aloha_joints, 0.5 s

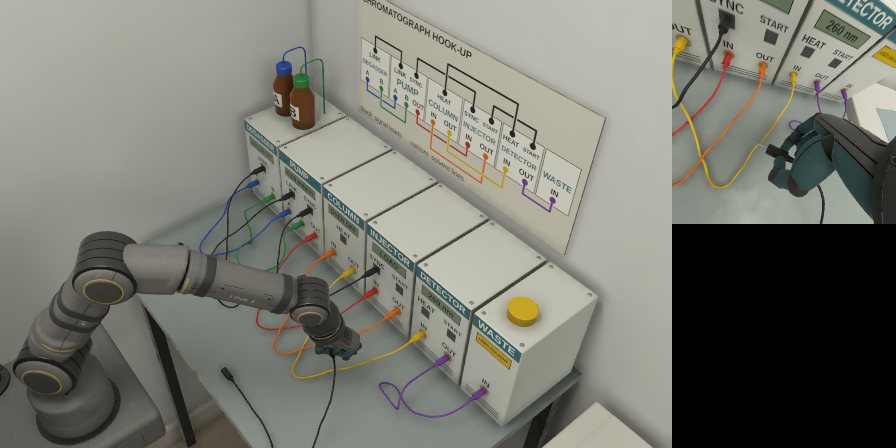R joints 42 26 10 92 5 46 1, 473 -223 103, -20 33 -92, 78 -51 -36, 2, tips 14 28 90, 15 47 92, 5 37 53. Torso joints 535. Base. Camera 20 -854 1163, 44 59 -68, 79 -61 -1
[0.731, 0.454, 0.177, 1.609, 0.085, 0.800, 0.023, 0.02, 0.014, 0.028, 0.090, 0.015, 0.047, 0.092, 0.005, 0.037, 0.053, 0.535, 0.000, 0.000, 0.000]

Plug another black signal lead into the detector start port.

[0.486, 0.698, -0.123, 1.207, -0.076, 0.708, 0.761, 0.00, 0.016, 0.042, 0.083, 0.018, 0.035, 0.084, 0.006, 0.037, 0.053, 0.535, 0.000, 0.000, 0.000]
